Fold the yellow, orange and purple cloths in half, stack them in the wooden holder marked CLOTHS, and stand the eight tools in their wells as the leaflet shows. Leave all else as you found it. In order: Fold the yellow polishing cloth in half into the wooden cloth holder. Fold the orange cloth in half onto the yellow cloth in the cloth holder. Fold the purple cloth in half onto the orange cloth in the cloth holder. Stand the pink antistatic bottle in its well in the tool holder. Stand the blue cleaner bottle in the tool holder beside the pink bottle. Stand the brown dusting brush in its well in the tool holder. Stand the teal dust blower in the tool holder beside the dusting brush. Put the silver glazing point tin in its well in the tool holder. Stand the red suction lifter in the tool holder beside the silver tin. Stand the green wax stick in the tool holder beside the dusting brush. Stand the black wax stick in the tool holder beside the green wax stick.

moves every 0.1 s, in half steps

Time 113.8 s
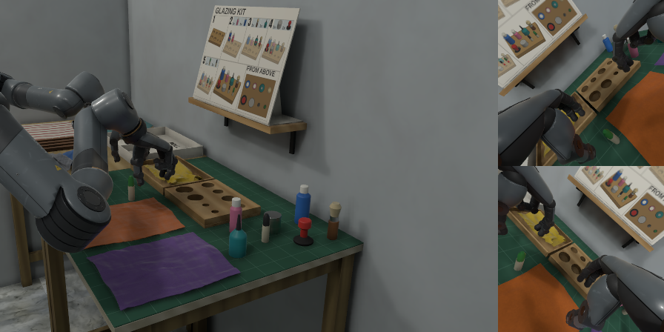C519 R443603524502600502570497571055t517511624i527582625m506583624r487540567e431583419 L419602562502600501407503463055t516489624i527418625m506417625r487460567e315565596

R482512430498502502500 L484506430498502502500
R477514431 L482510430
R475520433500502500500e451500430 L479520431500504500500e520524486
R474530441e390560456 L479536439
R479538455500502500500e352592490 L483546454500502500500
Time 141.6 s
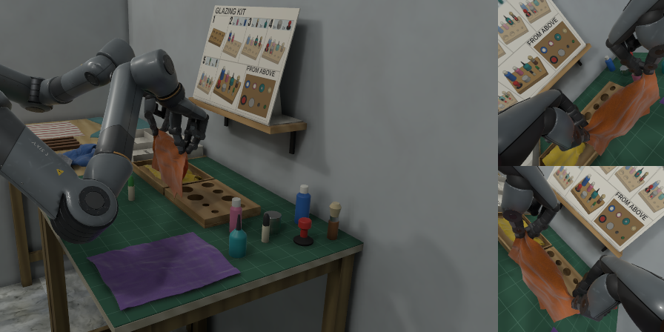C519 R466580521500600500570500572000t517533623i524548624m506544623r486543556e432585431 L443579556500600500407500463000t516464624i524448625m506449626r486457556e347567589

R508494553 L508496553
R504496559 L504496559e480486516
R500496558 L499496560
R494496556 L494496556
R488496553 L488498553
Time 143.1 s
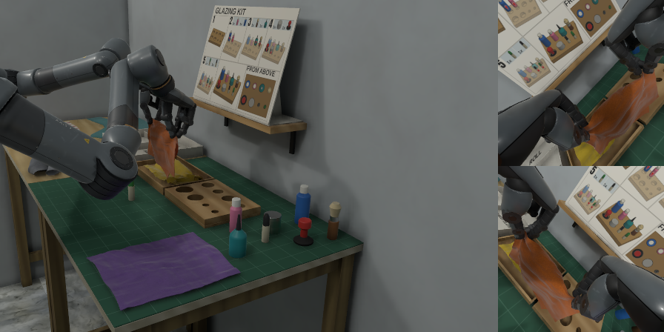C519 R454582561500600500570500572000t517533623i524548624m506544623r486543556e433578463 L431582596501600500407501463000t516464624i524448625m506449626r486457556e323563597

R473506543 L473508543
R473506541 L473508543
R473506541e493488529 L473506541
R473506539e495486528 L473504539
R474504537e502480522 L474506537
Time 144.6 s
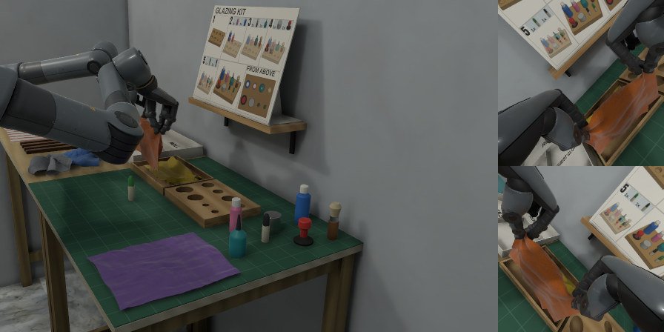C519 R440586582500600500570500572000t517533623i524548624m506544623r486543556e434565478 L416586617500600500407500463000t516464624i524448625m506449626r486457556e306559598

L500500500
hold
hold
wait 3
R500500498 L500500500
R500502498 L498502502
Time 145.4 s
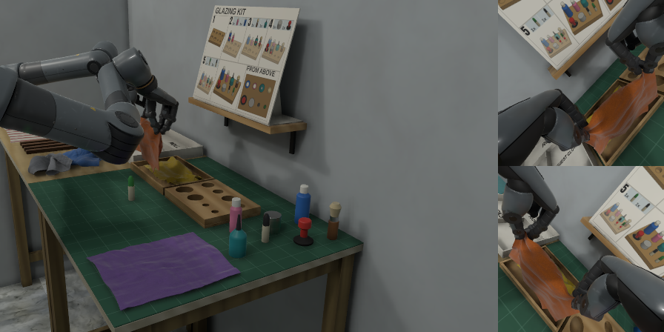C519 R440586582500600500570500572000t517533623i524548624m506544623r486543556e434565478 L417586617500600500407500463000t516464624i524448625m506449626r486457556e306559598

R502504496 L498506502
R502506496 L498508502
R502506496 L498508502
R502504496 L498506502
R502504496 L500506502
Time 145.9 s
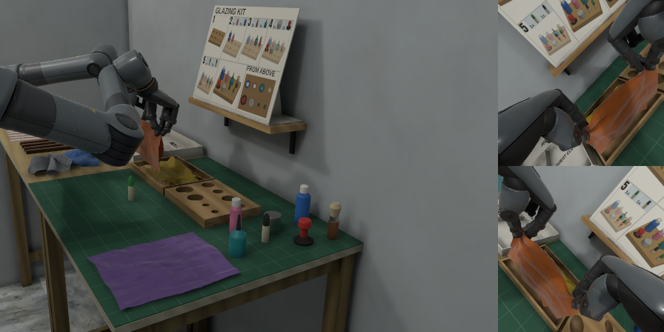C519 R440587582500600500570500572000t517533623i524548624m506544623r486543556e434566477 L416588618500600500407500463000t516464624i524448625m506449626r486457556e306559598

hold
R500502498 L498502500
hold
hold
hold
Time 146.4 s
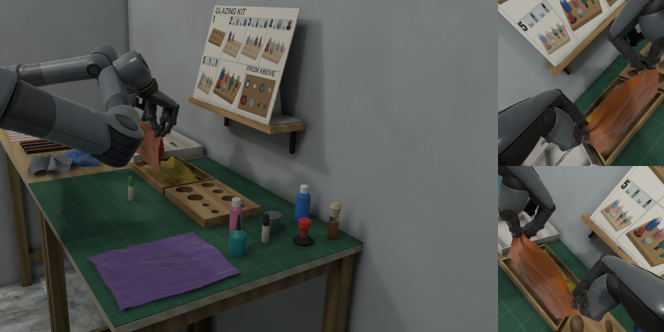C519 R440587581500600500570500572000t517533623i524548624m506544623r486543556e434566477 L416588618500600500407500463000t516464624i524448625m506449626r486457556e305559598

hold
hold
hold
hold
hold
R500504498 L500504500
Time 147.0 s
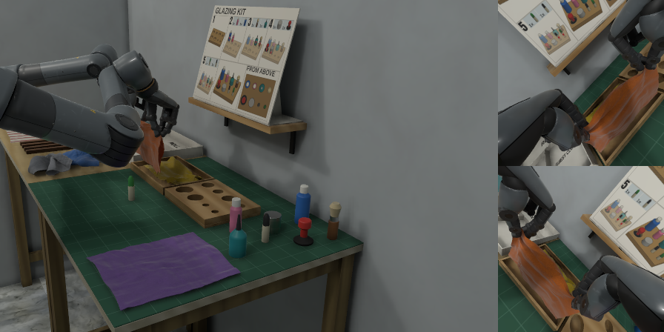C519 R440587581500600500570500572000t517533623i524548624m506544623r486543556e434566477 L416588618500600500407500463000t516464624i524448625m506449626r486457556e306559598

R500508500 L502508500
R502516500 L502516500
R502524500 L502524500
R504528502 L502528500
R504528502 L504528502
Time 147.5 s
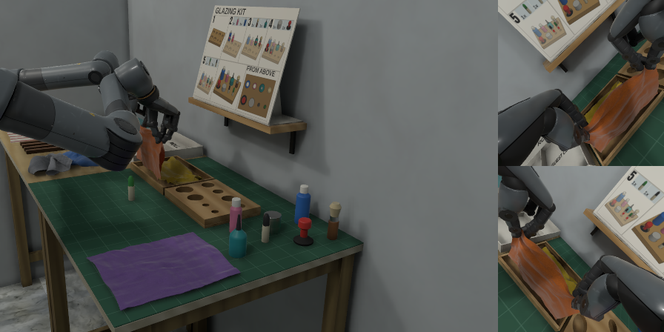C519 R441593582500600500570500571000t517533623i524548624m506544623r486543556e433568476 L417594618500600500407500463000t516464624i524448625m506449626r486457556e306561597

R506526503 L508526503
R509526505 L509526505
R513526508 L513526509
R517524512 L517524510
R519520512 L519520510
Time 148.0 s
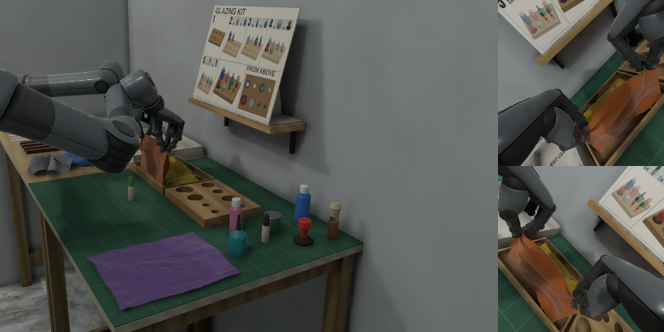C519 R444600584500600500570500571000t517533623i524548624m506544623r486543556e432570477 L420601621500600500407500463000t516464624i524448625m506449626r486457556e309565596

R519518512 L519518512500500498500
R519518512 L519518512
R519516512502500498500 L519516512
R519514512 L521514512502500498500
R519512510502500498500 L519512512
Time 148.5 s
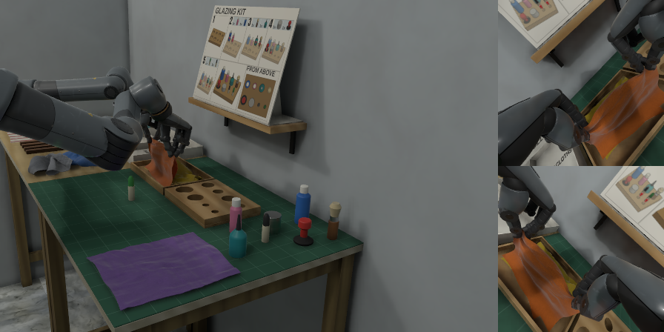C519 R450605588500600501570499572000t517533623i524548624m506544623r486543556e431569479 L426605624501600500407501463000t516464624i524448625m506449626r486457556e314567596

R513508508 L513508508500500498500
R508504505 L508504505
R504500502
hold
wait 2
R500498498 L500498500
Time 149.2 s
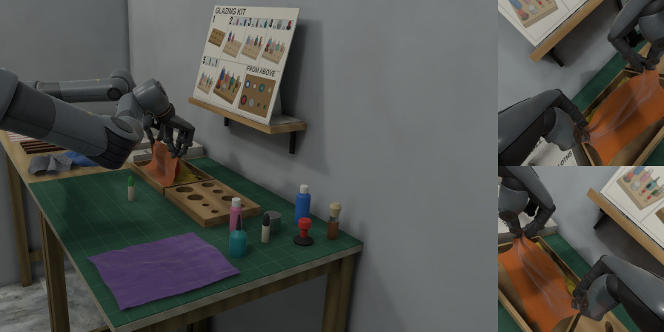C519 R451605589501600501570498572000t517533623i524548624m506544623r486543556e431569480 L427606625502600500407502463000t516464624i524448625m506449626r486457556e316568595

R498496498 L498496500
R496494498 L496492498
R494490497 L494488497
R494486495e508490497 L492484497500500502500
R492482495498500502500e506490497 L492482495
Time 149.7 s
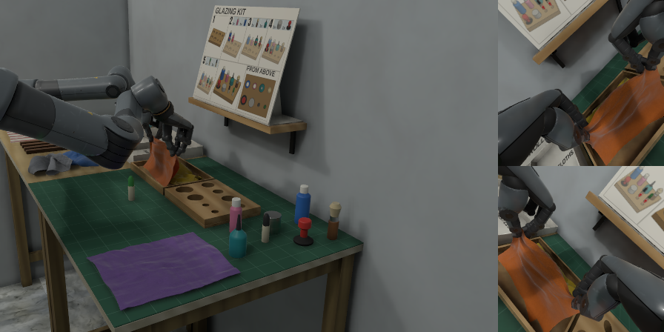C519 R450603588501600501570498572000t517533623i524548624m506544623r486543556e431568479 L426604625501600500407501463000t516464624i524448625m506449626r486457556e315567596

R493480493e504494498 L492478495
R491478493 L491476495500500502500
R492476495 L492474495
R494476495 L494474495
R495474493 L494474495
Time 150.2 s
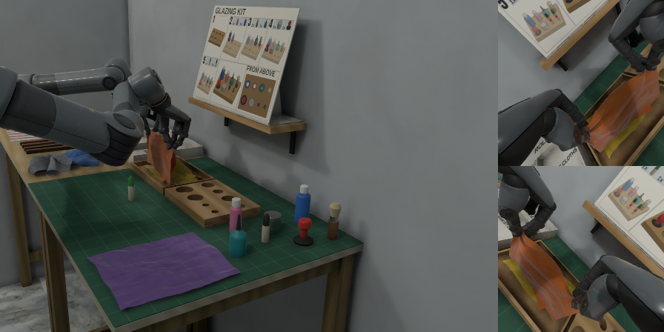C519 R448597587500600500570500572000t517533623i524548624m506544623r486543556e432566479 L424597623500600500407500463000t516464624i524448625m506449626r486457556e314564597

R497472492 L497472494
R499472488 L499470490
R502474486 L501472488
R504480484 L504480484
R508488485 L508488483
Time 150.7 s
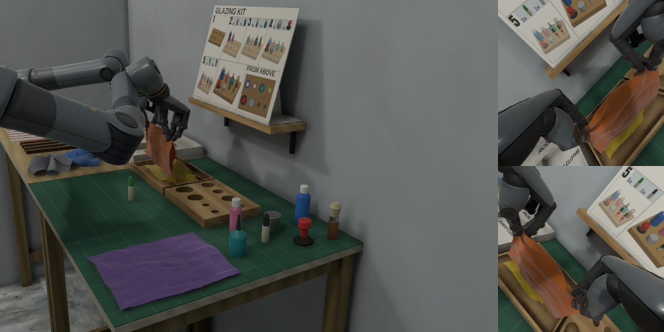C519 R448590584500600501570499572000t517533623i524548624m506544623r486543556e434565477 L424590621500600500407500463000t516464624i524448625m506449626r486457556e314562598

R514498479 L512498479
R517504476 L515504475
R512508479 L512506479
R507510489 L509510489
R502518498 L502520498
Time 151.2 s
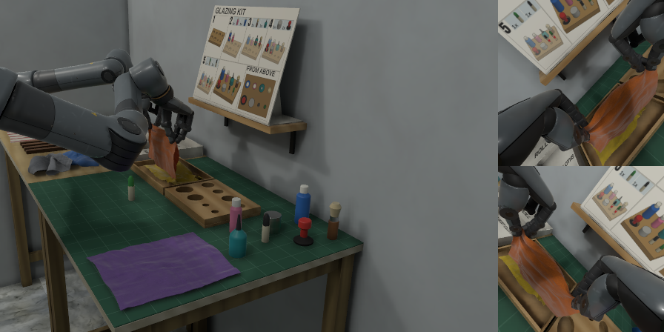C519 R451591579500600501570500572000t517533623i524548624m506544623r486543556e436567473 L427591615500600500407500463000t516464624i524448625m506449626r486457556e317563597

R499526506 L497526506
R497524512 L495524511
R494518515 L494518517
R492512519 L492512521
R490510521 L489510523
